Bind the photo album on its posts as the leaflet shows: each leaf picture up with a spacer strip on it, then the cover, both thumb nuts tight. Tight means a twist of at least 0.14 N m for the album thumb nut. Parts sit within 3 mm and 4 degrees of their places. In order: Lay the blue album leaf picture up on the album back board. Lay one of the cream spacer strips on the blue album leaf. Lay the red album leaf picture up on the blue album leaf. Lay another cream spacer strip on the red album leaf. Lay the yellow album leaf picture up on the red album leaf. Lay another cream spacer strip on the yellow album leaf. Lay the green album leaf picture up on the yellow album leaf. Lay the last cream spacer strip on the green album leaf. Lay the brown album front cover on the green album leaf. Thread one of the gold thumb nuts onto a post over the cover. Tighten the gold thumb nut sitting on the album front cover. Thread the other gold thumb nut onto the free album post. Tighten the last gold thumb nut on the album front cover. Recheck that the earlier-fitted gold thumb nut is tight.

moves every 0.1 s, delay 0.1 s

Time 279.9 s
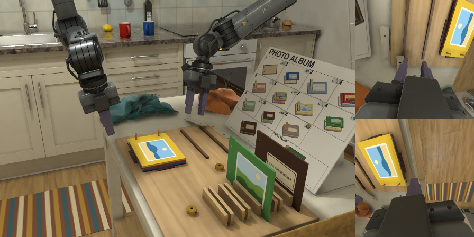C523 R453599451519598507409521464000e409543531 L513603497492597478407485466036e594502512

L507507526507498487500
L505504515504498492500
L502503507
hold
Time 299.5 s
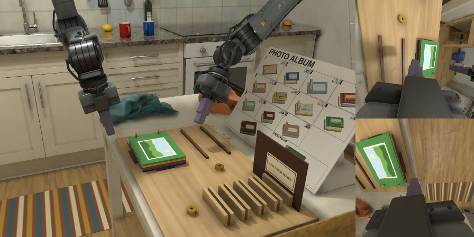C523 R453599451519598507409521464000e409542531 L515597465468583454413455478000e598494512

L518513537510495476500
L519512536509494476500
L519512537509493477500
L518512536509493477500e483530495
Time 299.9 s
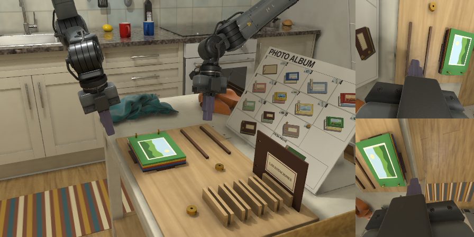C523 R453599451519598507409521464000e409542531 L523602482504594466406492467000e594501513

L517511535509494478500e475534479
L515510532509495480500e469532459
L514509528508495482500e466525449
L512506518505497486500e473516460
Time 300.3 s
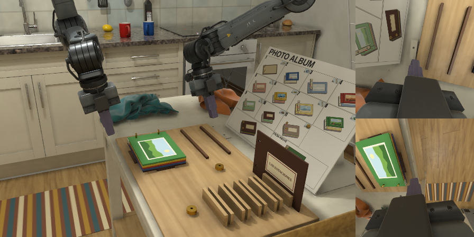C523 R452599451519598507409520464000e409542531 L529606496530593479410521461000e586511504

L508503510503498491500
L504502505501498495500
hold
hold
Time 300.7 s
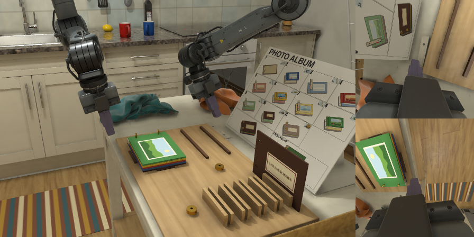C523 R453599451519598507409521464000e409542531 L532607500542589484415532459000e578516493

hold
L500507500
L500513499
L500516500
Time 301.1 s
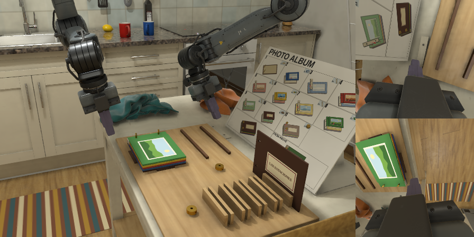C523 R453599451519598507409521464000e409542531 L532609500542589484415533459000e578517494

L500516499500501500500
L500513500
L500509501
L500504505
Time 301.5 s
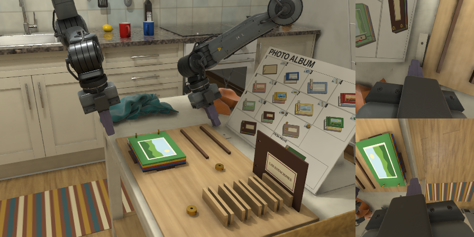C523 R453599451519598507409521464000e409542531 L532616500542589484414533460000e578521505

L501501510
L501501513
L500501516
L500501516
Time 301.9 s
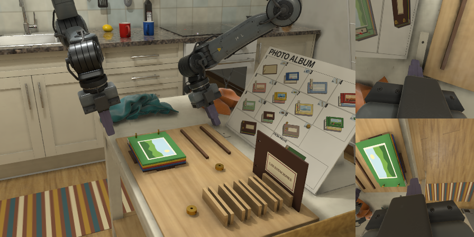C523 R453599451519598507409521464000e409542531 L533616505542589483414533460000e576521502

L500501515
L500501515
L500501515
L501501513
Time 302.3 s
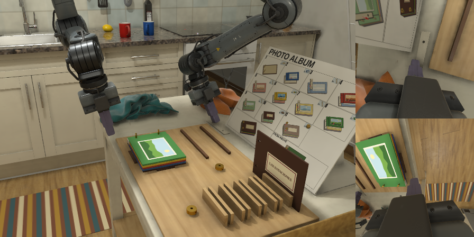C523 R453599451519598507409521464000e409542531 L533616510542589483414532460000e574522498

L500501509
L500501506
hold
hold
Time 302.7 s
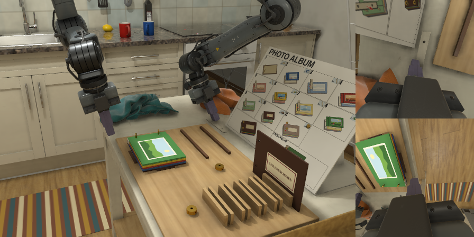C523 R453599451519598507409521464000e409542531 L533616513542589483414532460000e572523496

hold
L500494500500500502500
L500488499500500505536
L499487495500499511500e535475524
L499489491500499516500e554459552
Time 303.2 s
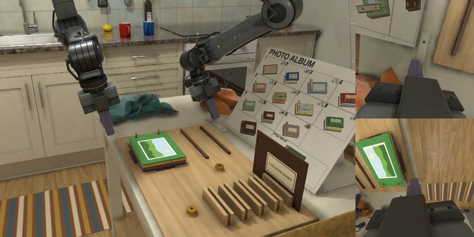C523 R452599451519598507409521464000e409543531 L533613513538591483413529460000e574520495

L502490489499500518500e551451552
L501490488499501518500e537453537
L499491491499501515500e524463520
L499495496500500509500e511479508
